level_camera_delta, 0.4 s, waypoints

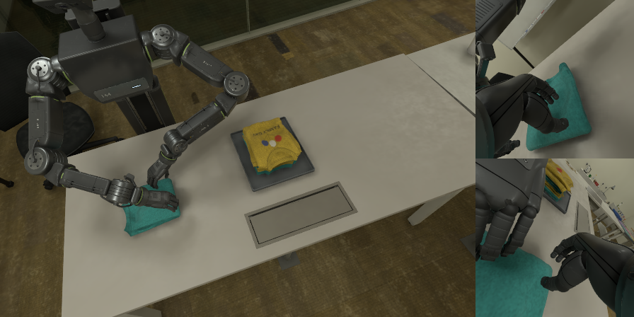R -354 922 418, -2 100 1, 99 2 17, 37, tips 13 15 104, 18 64 105, 4 65 105, -11 64 102, -23 66 92. L -397 921 527, -9 99 -7, 82 12 55, 37, tips 13 -15 104, 18 -64 105, 3 -64 105, -10 -65 102, -23 -67 91. Base. Camera 997, -8 83 55, 100 10 0

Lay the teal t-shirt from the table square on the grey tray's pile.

R516508507498500503499t500500500i500500500m500500500l500499501 L517508507498501505499t500501500m500500500l500500500 B500500500
